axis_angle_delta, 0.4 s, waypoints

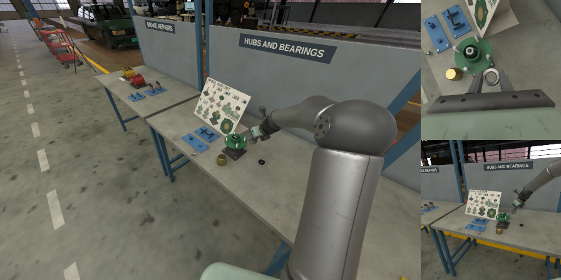R 672 96 161, 44 29 -85, 55 -83 0, 35. Camera 14 169 698, 73 17 -66, 23 -97 0

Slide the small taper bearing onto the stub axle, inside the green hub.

position: 2.9 7.7 1.3; rotation: 0.01 -0.13 0.99 5.5; gripper: 2.5
